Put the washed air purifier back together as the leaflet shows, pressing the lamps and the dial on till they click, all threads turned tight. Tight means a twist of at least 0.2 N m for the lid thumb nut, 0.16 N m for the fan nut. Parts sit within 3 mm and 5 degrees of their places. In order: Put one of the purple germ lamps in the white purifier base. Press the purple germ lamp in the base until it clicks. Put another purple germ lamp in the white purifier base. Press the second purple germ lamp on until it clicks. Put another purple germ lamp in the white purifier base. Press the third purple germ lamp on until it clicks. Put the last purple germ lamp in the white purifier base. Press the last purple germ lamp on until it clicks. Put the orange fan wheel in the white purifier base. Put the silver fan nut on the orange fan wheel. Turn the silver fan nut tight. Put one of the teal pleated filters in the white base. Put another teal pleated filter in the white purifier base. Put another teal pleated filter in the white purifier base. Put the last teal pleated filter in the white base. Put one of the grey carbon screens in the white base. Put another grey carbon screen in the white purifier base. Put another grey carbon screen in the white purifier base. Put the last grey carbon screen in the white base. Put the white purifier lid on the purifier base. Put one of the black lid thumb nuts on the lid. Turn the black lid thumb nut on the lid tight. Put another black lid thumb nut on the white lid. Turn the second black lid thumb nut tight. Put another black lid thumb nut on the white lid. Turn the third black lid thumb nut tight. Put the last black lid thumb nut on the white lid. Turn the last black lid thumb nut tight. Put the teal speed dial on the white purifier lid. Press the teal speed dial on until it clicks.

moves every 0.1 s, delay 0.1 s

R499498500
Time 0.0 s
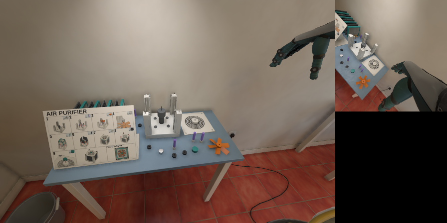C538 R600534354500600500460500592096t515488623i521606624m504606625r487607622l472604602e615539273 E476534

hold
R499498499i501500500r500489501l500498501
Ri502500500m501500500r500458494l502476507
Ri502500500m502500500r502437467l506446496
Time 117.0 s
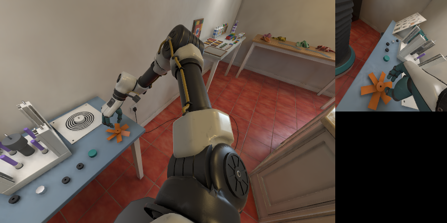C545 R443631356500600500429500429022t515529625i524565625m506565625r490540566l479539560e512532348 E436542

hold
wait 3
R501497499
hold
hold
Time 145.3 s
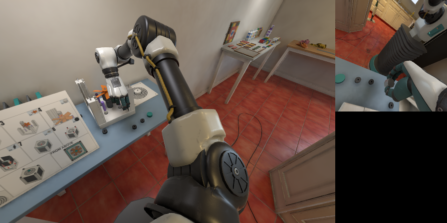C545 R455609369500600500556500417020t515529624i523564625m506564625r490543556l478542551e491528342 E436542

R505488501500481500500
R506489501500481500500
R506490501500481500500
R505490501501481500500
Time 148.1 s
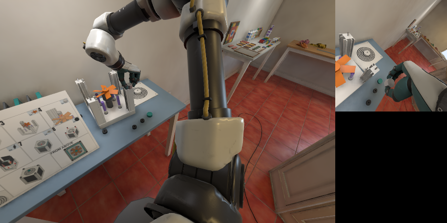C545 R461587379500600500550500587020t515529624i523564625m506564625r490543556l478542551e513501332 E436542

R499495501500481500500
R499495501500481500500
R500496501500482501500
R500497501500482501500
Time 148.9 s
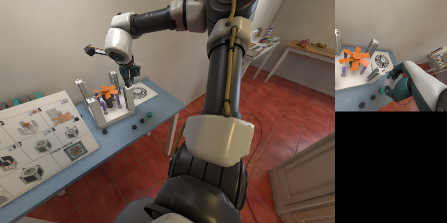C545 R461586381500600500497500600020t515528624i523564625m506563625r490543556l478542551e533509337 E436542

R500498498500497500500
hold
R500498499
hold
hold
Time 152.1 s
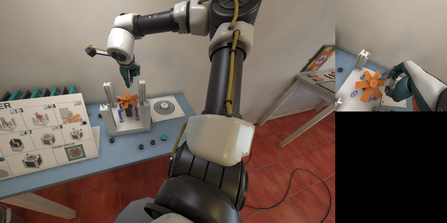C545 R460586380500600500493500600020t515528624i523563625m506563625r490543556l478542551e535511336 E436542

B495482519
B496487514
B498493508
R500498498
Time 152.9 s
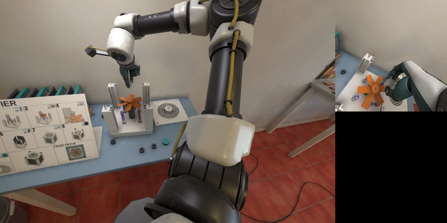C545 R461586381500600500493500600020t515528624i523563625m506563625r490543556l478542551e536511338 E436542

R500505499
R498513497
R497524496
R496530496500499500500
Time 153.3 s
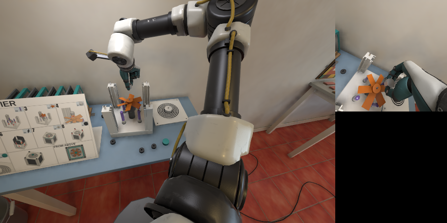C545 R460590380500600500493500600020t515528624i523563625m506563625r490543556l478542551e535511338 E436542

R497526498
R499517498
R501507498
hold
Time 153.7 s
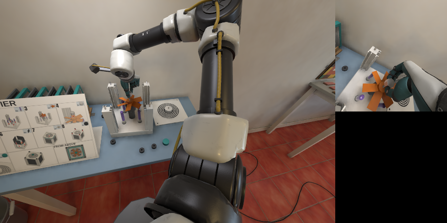C545 R459601380500600500492500600020t515528624i523563625m506563625r490543556l478542551e530513340 E436542

hold
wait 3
R500498499
hold
hold
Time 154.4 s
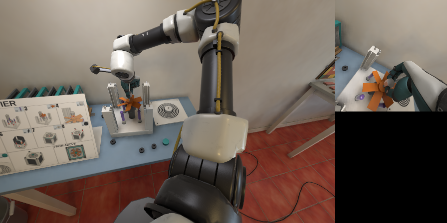C545 R459601380500600500492500600020t515528624i523563625m506563625r490543556l478542551e529513340 E436542

hold
R500500497
R500502496
R500503497
R500503498
R500503498
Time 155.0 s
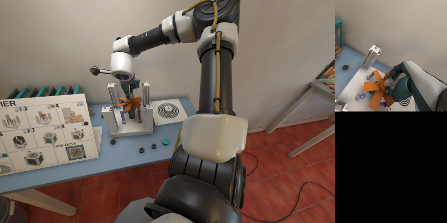C545 R459602379500600500492500600020t515528624i523563625m506563625r490543556l478542551e529513340 E436542

R500503498
R500503499
R500503499
R500503499
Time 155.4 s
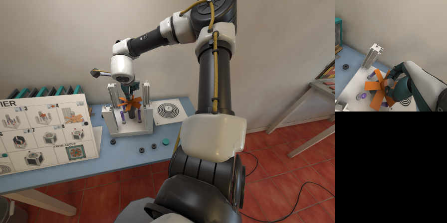C545 R459605379500600500492500600020t515528624i523563625m506563625r490543556l478542551e527513341 E436542

R500503499
R501503499
R500498499
Rt501514496m500495498
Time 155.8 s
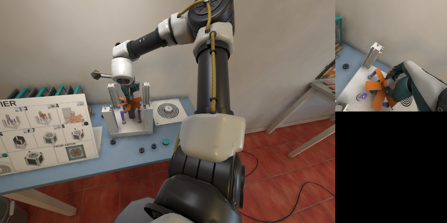C545 R459606379500600500492500600020t515528624i523563625m506563624r490543556l478542551e526514341 E436542

hold
R501498498
hold
hold
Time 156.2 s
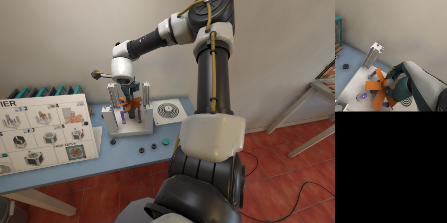C545 R459606379500600500492500600020t515528624i523563625m506563624r490543556l478542551e526513341 E436542

R501498499500504500500
R501498499500521500500
R501498499500540500500
R500498499500551499500
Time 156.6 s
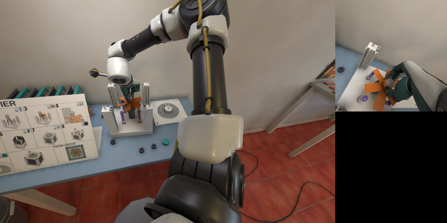C545 R459606379500600499513501599020t515528624i524563625m506563624r490543556l478542551e520510339 E436542

R500498499500555499500
R500498499500556500500
R501498499500555500500
R501498499500537500500
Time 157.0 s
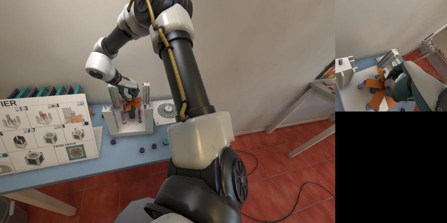C545 R459606379500600500581500559020t513528624i524563625m506563624r490543556l478542551e497509335 E436542

R500498499500516500500
Rt504513497m500494499
hold
Rt504511497m500495498
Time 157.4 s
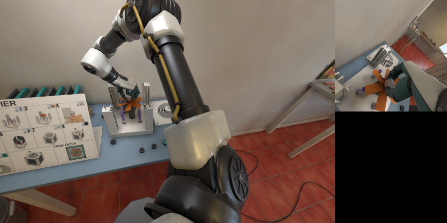C545 R459606379500600500593500538020t513528624i524563625m506563625r490543556l478542551e492513336 E436542

R500498499500494500500t501505499i500498499m500498499
R500498499500486500500t499499500i500501500m500501500
R499498498500482500500t499497500i500503500m500503500
R499497497500481500500t499496500i500505500m500505500
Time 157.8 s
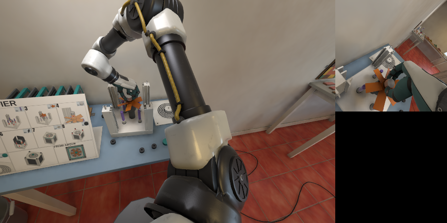C545 R459606379500600499587500550022t514527624i524564625m506565625r490543556l478542551e493512335 E436542

R499497496501481500500t500487500i500516500m500515500r500499504l500499501
R498497495501481500500t501479500i500523500m500523500l501498505
R498497495500482500500m500518500r500498507l500499504
R499497495500482500500t501490500l500499503
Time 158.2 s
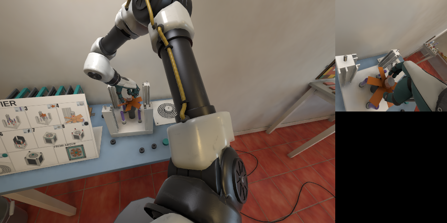C545 R458606378501600500569499572058t514511624i524584625m506584625r490542560l479540554e496508334 E436542

R500498495500482500500r500500503l500500502
R500498495500482501500m501501500r500500502
R501497495500482501500r500500502l500500502
R501497495500482500500
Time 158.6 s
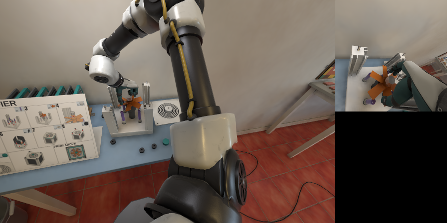C545 R458606377500600500547500588069t515505624i524589625m506589625r490541564l478540557e502506334 E436542

R501497494500482500500l500500502
R501497494501482500500r500499501
R501498492501488500500l501500501
R501498490500495500500
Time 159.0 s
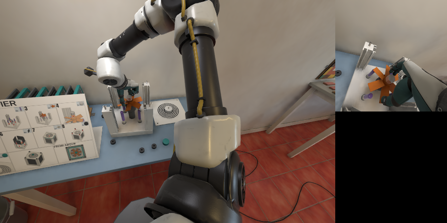C545 R458605375500600500522500598069t515505624i524589625m507589625r490540566l478540559e511505336 E436542

R506498490l501499501
R512498492
R513499489i499497501
R510499484i499495501
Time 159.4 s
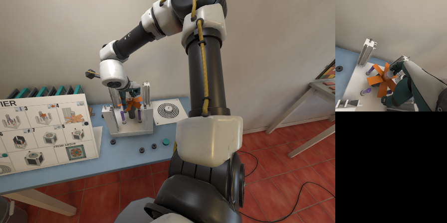C545 R461605371500600500520500598072t515505624i524593625m507590625r490540566l479539560e516506336 E436542

R501498481i499493501
R493498481i500491501
R485499487i502490501
R479499496i502492501
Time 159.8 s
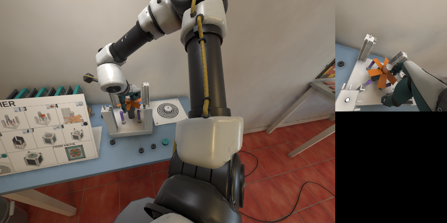C545 R461605365500600500521500598070t515505624i520590625m507589625r490540566l479539560e514503334 E436542

R476499503i503497500
R478500506i502501500
R482500512i501504500m502504501
R490502518i500505500m502509501
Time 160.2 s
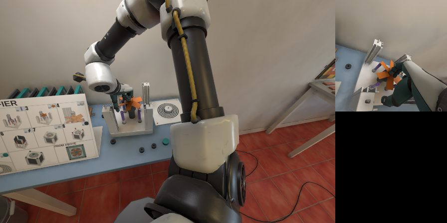C544 R452604366501600501521499598063t515505624i524584626m505581624r490540566l479539560e502500331 E436542

R501502519m502512501
R510502516m501514502
R518500508m500512501
R522499499m498507500
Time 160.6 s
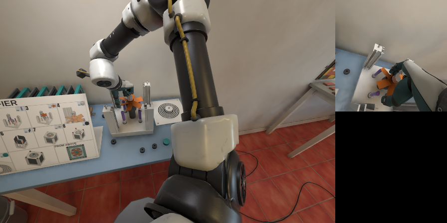C545 R454605373500600500520500598070t515505624i523588626m508592626r490540566l479539560e505503333 E436542

R520497494m499501500
R517497493m499496500
R513499489m499494500
R508499485i500495500
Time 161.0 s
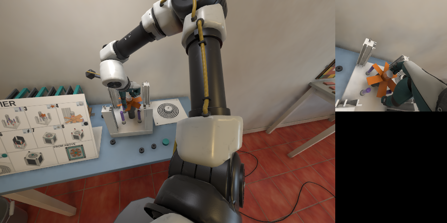C545 R461605371500600500520500598073t515505624i524593625m507593626r490540566l479539560e516506336 E436542

R501499482i500494500
R493499481i500491500m500499500
R485498487i501490501
R478498496i502491501
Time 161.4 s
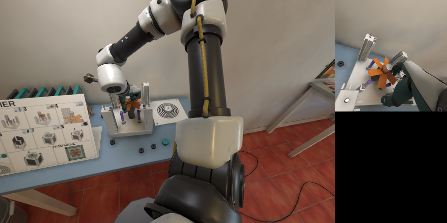C545 R461605365500600500521500598070t515505624i520590625m506589626r490540566l479539560e514504335 E436542

R475499503i504497501
R478500506i503502500
R482500512i501504500m502504500
R490502518i500505500m503509501
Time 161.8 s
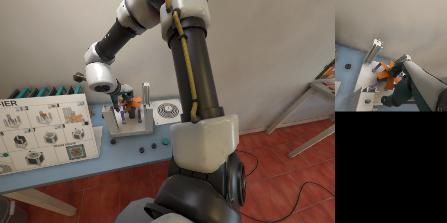C544 R453605366501600501521499598063t515505624i524585626m504581625r490540566l479539560e502500331 E436542

R500502519m503513501
R509503517m502516502
R518501509m500515501
R522500499m499510500
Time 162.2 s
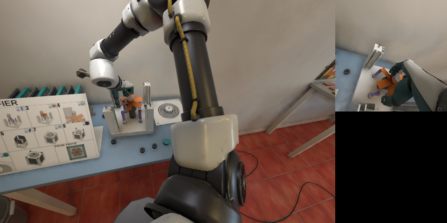C545 R454605373500600500520499598070t515505624i524589626m509591626r490540566l479539560e505503333 E436542

R520497494m499503500
R517497493m499496500
R513499489i499497500m499493500
R508499485i499495500
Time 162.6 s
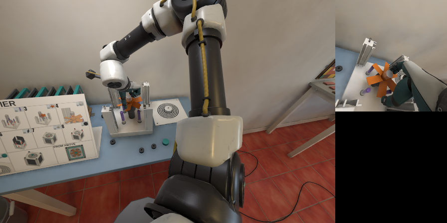C545 R461605371500600500520500598074t515505624i524593625m507594625r490540566l479539560e516506336 E436542

R500499482i499494500
R493499481i500492500
R485499487i501491501
R478498497i502493501
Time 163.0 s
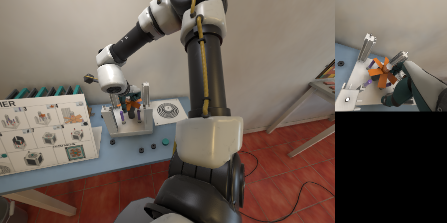C545 R461606365500600500521500598070t515505624i521590625m507590625r490540566l479539560e514504335 E436542

R475499503
R477500506i503502500
R482500512i501504500m502503501
R489501519i500504500m502508501
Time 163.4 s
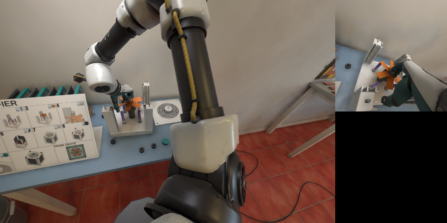C544 R453605366500600501521499598063t515505624i524585626m504581624r490540566l479539560e502500331 E436542

R500502520i500503500m503512501
R509503517i500502500m502516501
R517502509m500516501
R522499499m499509500
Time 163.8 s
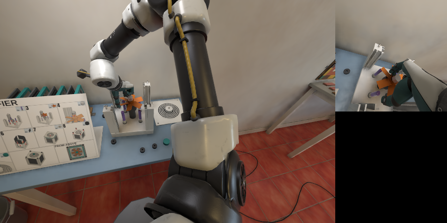C545 R454606373500600500520500598070t515505624i524589626m509591625r490540566l479539560e505503333 E436542

R520497494m498501500
R517497493m498495500
R513498489i499497500m499494500
R508499485i499495500m500495500
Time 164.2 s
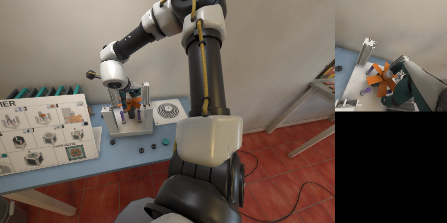C545 R461606371500600500520500598073t515505624i524593625m506592625r490540566l479539560e516506336 E436542

R500499482i499494500
R492499481i500492500
R484499488i502492500
R479498497i502494500
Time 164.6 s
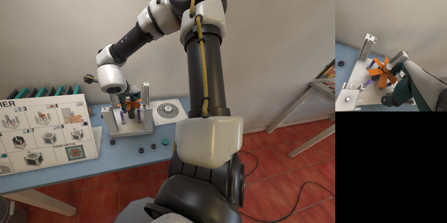C545 R461606364500600500521500598069t515505624i520589625m507589625r490540566l479539560e514503335 E436542

R476499503i503500501
R478500506i502502501
R482501512i501503500m502504500
R489502518i500503500m502509501
